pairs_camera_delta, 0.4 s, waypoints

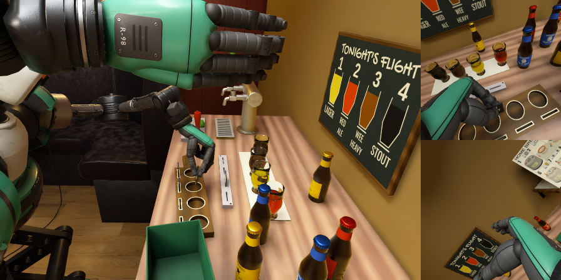R 19 -131 300, 56 -33 76, 82 33 -46, 96, tips 15 -12 123, 21 106 124, 4 106 125, -13 107 122, -28 104 102. L -32 89 747, -10 99 12, -98 -8 -17, 0, tips 15 -37 125, 25 -50 126, 7 -51 126, -10 -41 59, -21 -41 53. Base. Camera 509, 3 -89 -46

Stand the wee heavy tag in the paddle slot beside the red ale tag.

R: position x=+0 y=+1 z=+0 | L: position x=-38 y=+40 z=-40 rotation rx=+1.6 ry=-3.5 rz=+1.6 thumb thumb_x=+1 thumb_y=-9 thumb_z=-3 index index_x=-2 index_y=+5 index_z=-2 middle middle_x=-1 middle_y=+5 middle_z=-2 ring ring_x=+0 ring_y=+0 ring_z=+0 little little_x=+0 little_y=+0 little_z=+0 | base forward=+0 left=+0 turn_left=+0.0
